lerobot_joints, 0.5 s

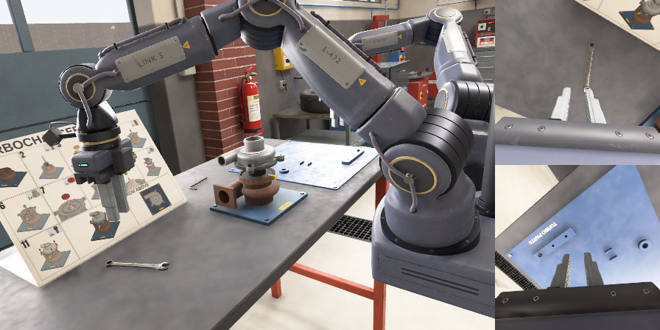R joints 58 40 82 107 123 -84 -109, 413 -260 140, 0 1 -100, 51 86 1, 20. L joints -5 45 -63 65 26 75 -21, 509 479 139, 0 -1 -100, 43 -90 1, 22. Torso joints 516. Base. Camera -55 775 394, 61 -73 -32, -78 -61 -10
{"right_j1.pos": 58.1, "right_j2.pos": 39.6, "right_j3.pos": 81.9, "right_j4.pos": 107.1, "right_j5.pos": 122.7, "right_j6.pos": -84.0, "right_j7.pos": -109.1, "right_grip.pos": 19, "left_j1.pos": -5.4, "left_j2.pos": 45.2, "left_j3.pos": -62.7, "left_j4.pos": 65.3, "left_j5.pos": 25.9, "left_j6.pos": 75.2, "left_j7.pos": -21.0, "left_grip.pos": 20, "t1.pos": 516.2, "forward.pos": 0.0, "left.pos": 0.0, "turn_left.pos": 0.0}

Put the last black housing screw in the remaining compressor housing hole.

{"right_j1.pos": 75.0, "right_j2.pos": 48.5, "right_j3.pos": 85.0, "right_j4.pos": 106.7, "right_j5.pos": 111.3, "right_j6.pos": -84.3, "right_j7.pos": -149.9, "right_grip.pos": 19, "left_j1.pos": -5.4, "left_j2.pos": 45.3, "left_j3.pos": -62.6, "left_j4.pos": 65.3, "left_j5.pos": 25.9, "left_j6.pos": 75.1, "left_j7.pos": -21.0, "left_grip.pos": 20, "t1.pos": 516.3, "forward.pos": 0.0, "left.pos": -0.1, "turn_left.pos": 0.0}
